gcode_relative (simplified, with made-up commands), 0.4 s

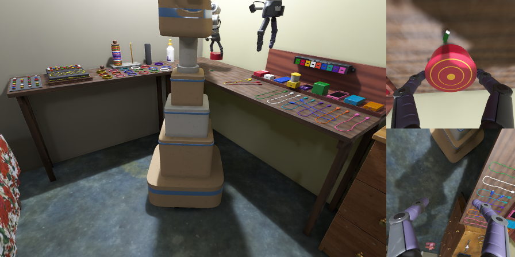R 307 -338 1033, 0 0 -100, 64 77 0, 89, tips 0 -53 146, 0 53 146. L 206 504 860, 17 12 -98, -56 83 0, 95, tips 0 57 146, 0 -55 147. Base. Camera 37 -1197 1142, 0 87 -49, 100 1 3

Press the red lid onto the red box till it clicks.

T1 G91 G1 X0.0 Y0.0 Z0.0 A0.0 B0.0 C0.0 S89.4
T2 G91 G1 X-65.6 Y71.5 Z10.2 A-0.3 B-0.2 C10.5 S80.3
